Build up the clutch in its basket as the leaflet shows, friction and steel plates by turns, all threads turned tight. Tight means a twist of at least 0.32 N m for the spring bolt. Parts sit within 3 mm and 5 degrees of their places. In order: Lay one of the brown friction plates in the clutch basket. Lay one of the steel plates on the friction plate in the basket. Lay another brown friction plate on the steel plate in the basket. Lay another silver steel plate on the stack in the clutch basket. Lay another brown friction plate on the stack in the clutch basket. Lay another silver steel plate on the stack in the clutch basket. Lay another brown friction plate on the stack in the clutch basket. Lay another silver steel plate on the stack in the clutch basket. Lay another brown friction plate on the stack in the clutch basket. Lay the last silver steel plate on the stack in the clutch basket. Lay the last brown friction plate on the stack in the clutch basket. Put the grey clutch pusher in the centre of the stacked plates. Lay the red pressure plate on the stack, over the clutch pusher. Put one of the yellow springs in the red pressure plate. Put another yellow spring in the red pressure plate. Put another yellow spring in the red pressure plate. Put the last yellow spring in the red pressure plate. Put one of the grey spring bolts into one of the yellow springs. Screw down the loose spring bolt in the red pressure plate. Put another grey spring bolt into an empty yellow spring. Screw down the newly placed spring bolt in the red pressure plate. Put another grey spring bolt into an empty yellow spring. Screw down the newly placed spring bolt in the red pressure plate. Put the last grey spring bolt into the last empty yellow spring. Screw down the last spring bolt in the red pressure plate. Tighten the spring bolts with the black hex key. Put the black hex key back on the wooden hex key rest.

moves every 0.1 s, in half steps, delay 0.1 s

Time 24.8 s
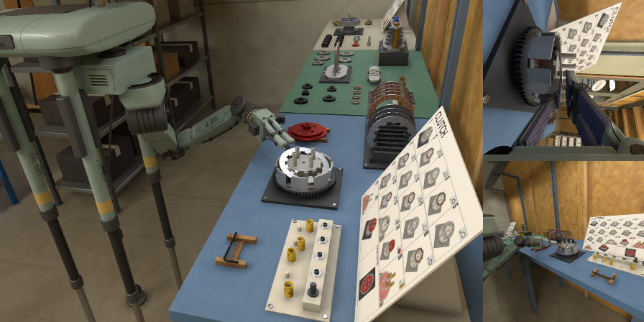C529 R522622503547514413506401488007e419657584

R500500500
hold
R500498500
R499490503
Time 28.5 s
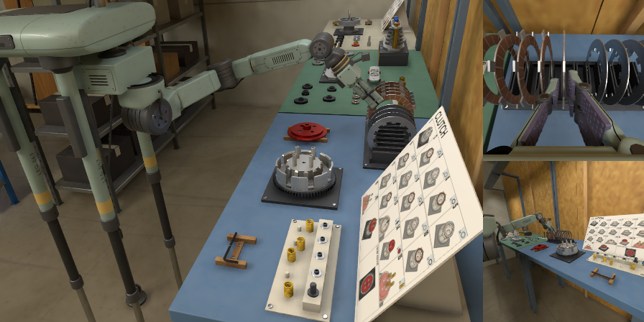C529 R600612552567571480471500404013e476593590

R500500500502500499487
hold
R500500500500500500500
hold
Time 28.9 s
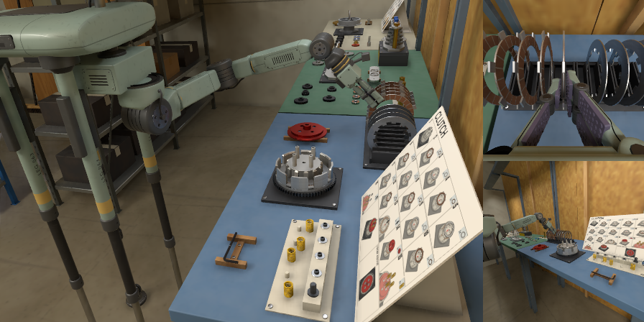C529 R600612552568571480471500404003e476593590

hold
hold
R500492500
R500482500
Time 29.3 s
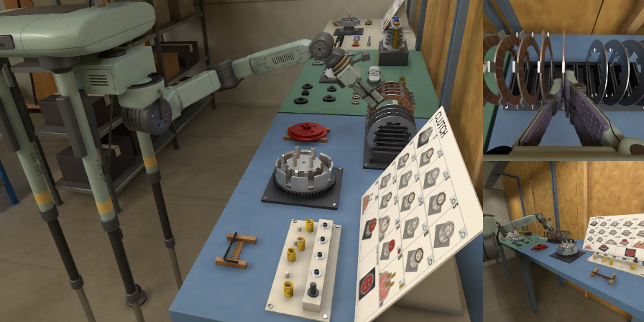C529 R600612552568571480471500404002e476593590

R496466500
R488456503
R468448512
R446448518
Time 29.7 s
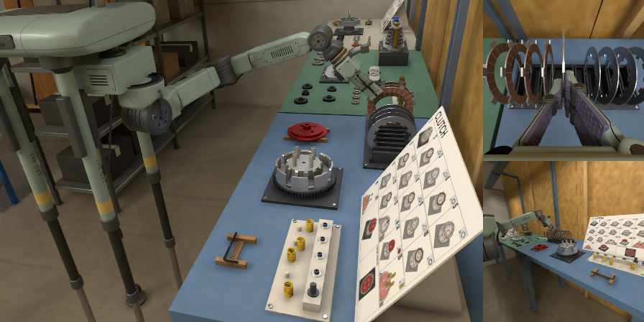C529 R597603552568571480471500404002e474588591

R421448527497500499500
R407456531494500501500
R399462529489500504500
R396468521482500508500
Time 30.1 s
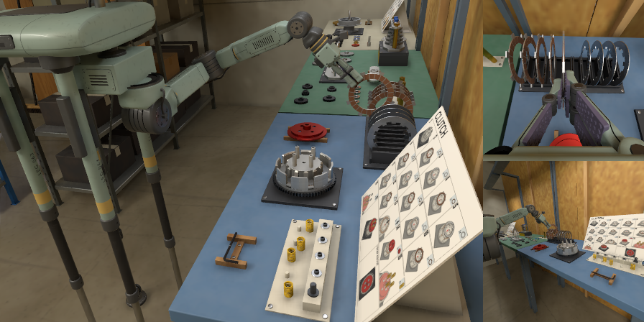C529 R578593558568570478472496404002e459587600

R403476496470500513500
R415484469459500517500
R421494435451498519500
R428500412448498521500
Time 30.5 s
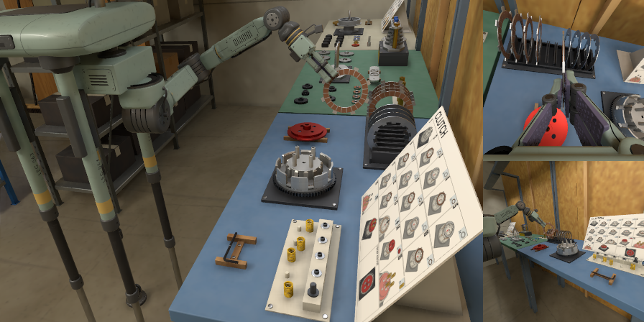C529 R560590552561568460475469408002e448592604

R429506398445498521500
R431512397445500521500
R431518397445500521500
R433524398447498520500
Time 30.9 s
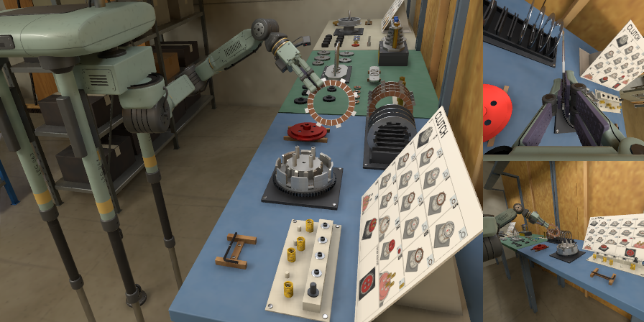C529 R545592531553556437483434427002e444604605

R432532396447498520500
R436536403450500518500e475598485
R439544408451500519500e472604479
R445548418451498519500e464610470
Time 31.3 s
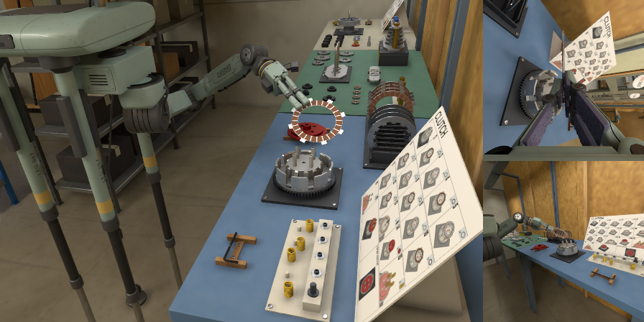C529 R532599511549536421494411456002e438623602

R455550434453498518500e460610463
R466546450458498515500
R480538470469500511500
R489524485482500506500
